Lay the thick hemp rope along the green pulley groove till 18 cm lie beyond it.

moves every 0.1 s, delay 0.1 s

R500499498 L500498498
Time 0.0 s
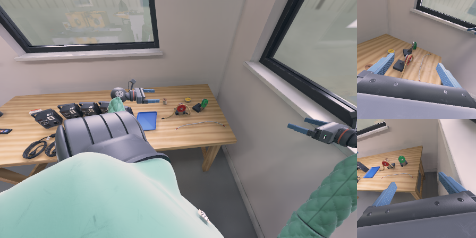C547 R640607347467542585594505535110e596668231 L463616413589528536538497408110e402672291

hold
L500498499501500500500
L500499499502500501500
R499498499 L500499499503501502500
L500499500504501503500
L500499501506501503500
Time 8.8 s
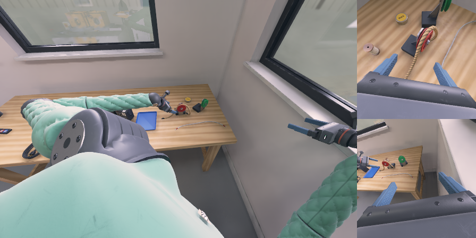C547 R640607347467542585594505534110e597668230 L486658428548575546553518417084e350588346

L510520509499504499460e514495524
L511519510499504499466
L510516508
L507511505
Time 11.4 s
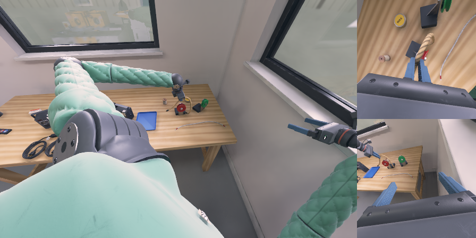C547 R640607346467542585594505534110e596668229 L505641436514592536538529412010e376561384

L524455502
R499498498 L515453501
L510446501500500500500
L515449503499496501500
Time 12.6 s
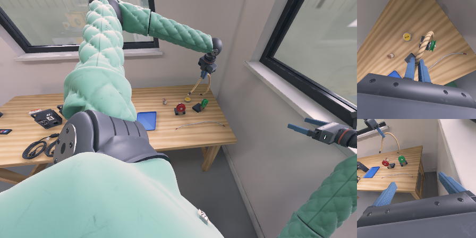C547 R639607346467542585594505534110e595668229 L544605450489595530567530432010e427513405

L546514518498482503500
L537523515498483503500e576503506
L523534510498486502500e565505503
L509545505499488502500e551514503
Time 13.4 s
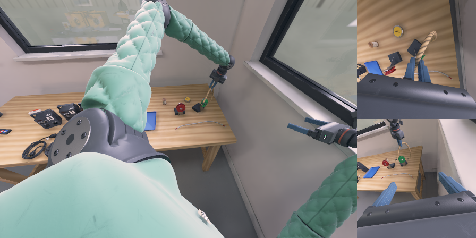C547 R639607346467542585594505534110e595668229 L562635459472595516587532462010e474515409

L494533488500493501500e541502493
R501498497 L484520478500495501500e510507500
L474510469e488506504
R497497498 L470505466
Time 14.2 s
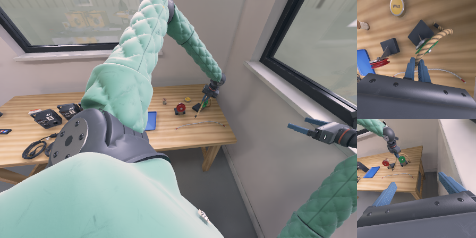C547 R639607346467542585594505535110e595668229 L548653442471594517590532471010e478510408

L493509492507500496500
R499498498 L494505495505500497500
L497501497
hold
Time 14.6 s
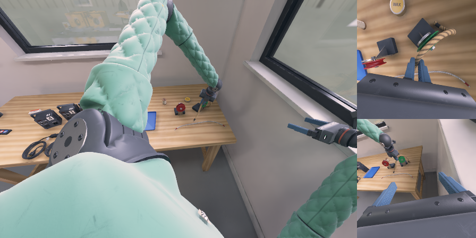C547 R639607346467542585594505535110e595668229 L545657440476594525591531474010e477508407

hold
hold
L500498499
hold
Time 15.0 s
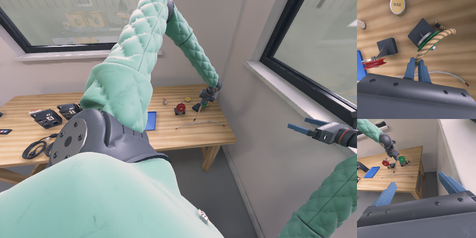C547 R639607346467542585594505535110e595668229 L545657439476594525591531473010e477508407

L499498498
hold
hold
hold
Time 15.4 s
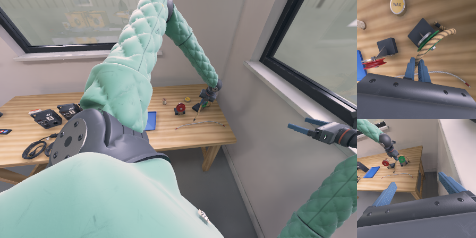C547 R639607346467542585594505534110e595668229 L545657439476594525591531473010e477508407

hold
L499499498502496500500
L497500498503493499500
L495504496507494497500e503510503
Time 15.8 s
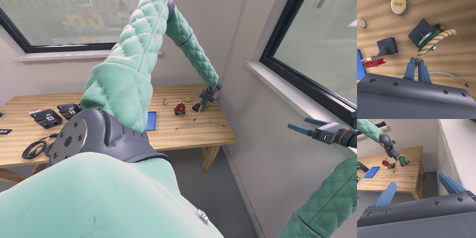C547 R639607346467542585594505534110e595668229 L545657439475593526592531477010e477508407

L494508496510498495500e495516506
L496511497513503494500e500515505
L498512498513506494500e504514504
L500512499513508493500e507513503
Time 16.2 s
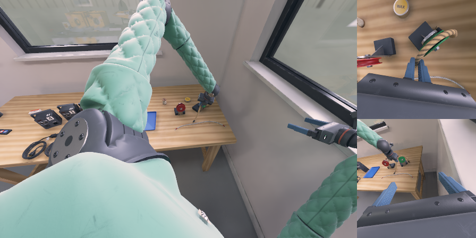C547 R639607346467542585594505534110e595668229 L543662439482590539595527482010e475511408

L500512500512510493500
L501511502511511493500
L501510503509512494500
L501508503508512494500
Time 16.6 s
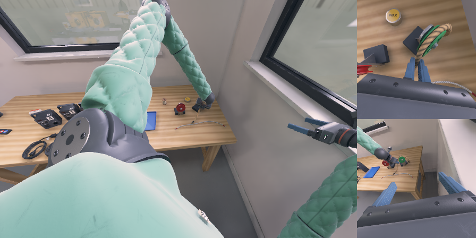C547 R639607346467542585594505534110e595668229 L543667440497584555594522473010e474515410

L501506503507510495500
L500504502505508496500e501512503
L501502500503506497500e508506501
L501500499502503499500
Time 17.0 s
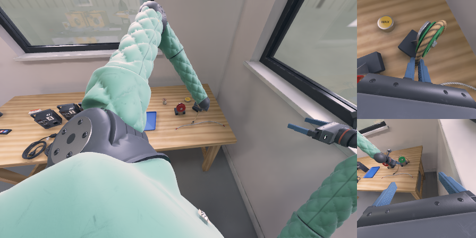C547 R639607346467542585594505534110e595668229 L544670441510579561590518461010e470520411

L500499499501501500500
L500498499
hold
L500498498500500500520
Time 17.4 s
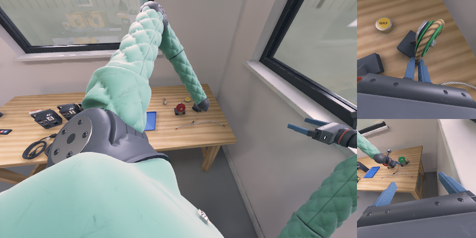C547 R639607346467542585594505534110e595668229 L544671441511578562590518460010e470520411

hold
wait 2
L499498499
hold
hold
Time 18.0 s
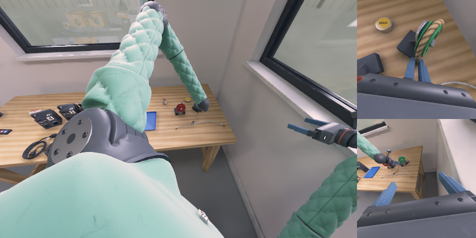C547 R639607346467542585594505534110e595668229 L544671441511578561590518460015e470520411

hold
L500497498
L499492494
L498484489
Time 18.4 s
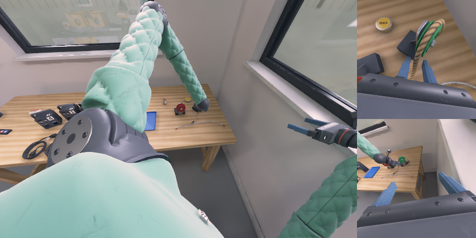C547 R639607346467542585594505534110e595668229 L544671441511578561590518460030e470520411

L497472485
L497463482
L497455484
L497451487e487470490
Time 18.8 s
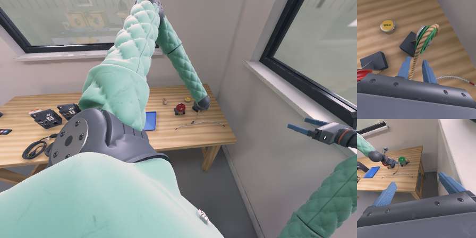C547 R639607346467542585594505534110e595668229 L543661436512578561590518460030e466512409

L498448489e486468488
L497450489
L498457491
L499468493
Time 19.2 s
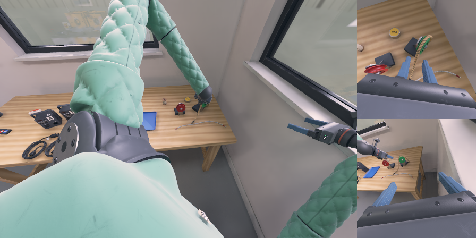C547 R639607346467542585594505535110e595668229 L542641431512578562590518460030e458497404

L500481496
hold
hold
hold
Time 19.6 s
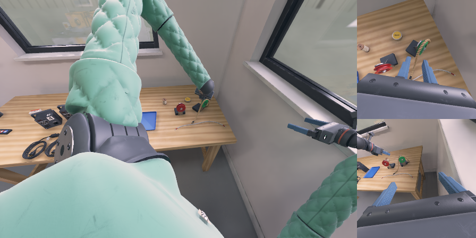C547 R639607347467542585594505534110e595668230 L542632430511578561590518460030e456491401

hold
hold
L499497498
hold
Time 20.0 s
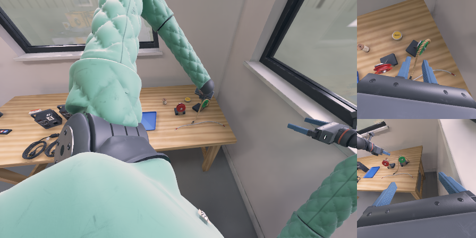C547 R639607346467542585594505534110e595668229 L542633430511578561590518460030e456491401

hold
hold
hold
hold
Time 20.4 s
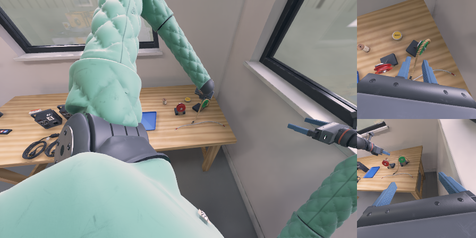C547 R639607346467542585594505534110e595668229 L542632430511578561590518460030e456491401

L500498498
hold
hold
hold
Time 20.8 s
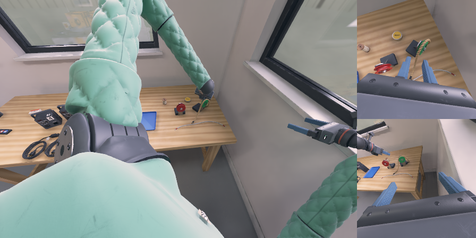C547 R639607346467542585594505534110e595668229 L542632430511578561590518460030e456491401

done
